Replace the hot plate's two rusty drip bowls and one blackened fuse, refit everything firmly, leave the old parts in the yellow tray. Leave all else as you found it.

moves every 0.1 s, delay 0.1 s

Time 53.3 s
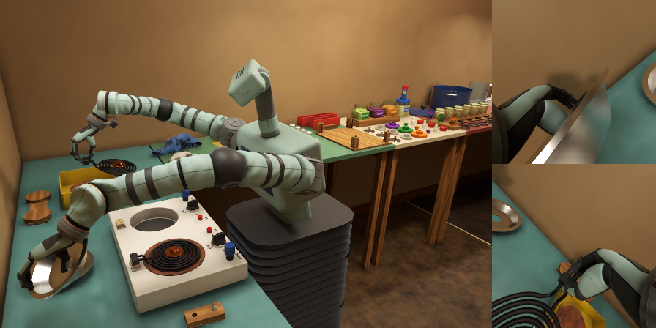C522 R366614538500600500411500454013t514527605i520553605m506553605e419590614 L396633416489599496586511550047t514484604i520424605m505424604e496575439

L516499551501517506500t498476493i500511500
L516501551501517506500e517495490
L515501551501518506500
R501498500500501500500 L515500549501518506500
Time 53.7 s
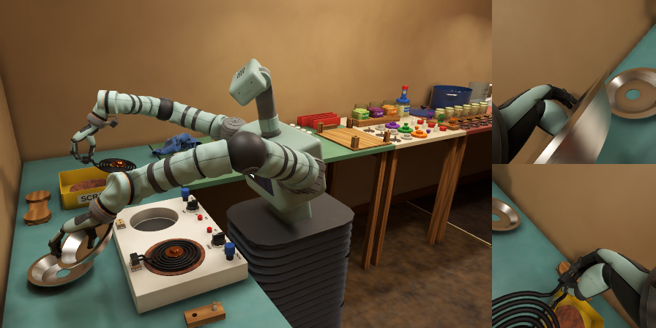C522 R366614539500600500411500454013t514527605i520553605m506553605e419590614 L402633438479598500594520526047t513484604i520425605m506424604e504570435

L516500549501518506500
L516501550501518506500
L515501549501518506500
L515501549501518506500
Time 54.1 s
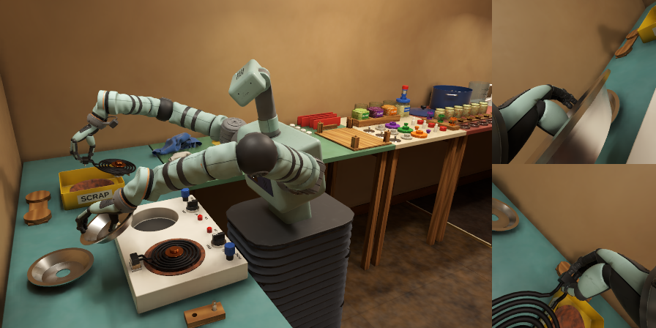C522 R366614539500600500411499455013t514527605i520553605m506553605e419590614 L407632460470595507596530500047t513484604i520425605m506424604e508572432

L515502549501518506500
L514502549501518507500
Rt503530485i499490497 L514501549501518507500
L515501549501518506500
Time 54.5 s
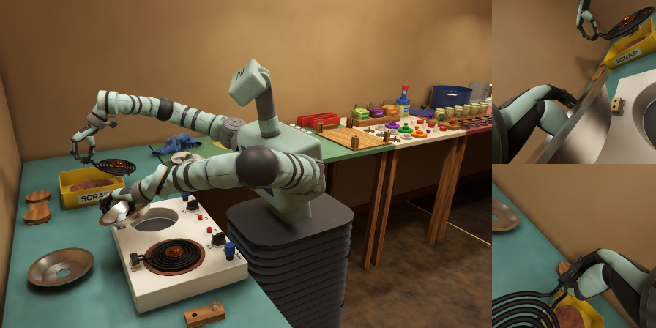C522 R366614538500600500411500455013t514527605i520553605m506553605e419590614 L413633482464592516589539476047t513484604i520425605m506424604e507579429

L515501551501518506500
L515501551501518506500
L513506546501516506500
L511512539501513505500
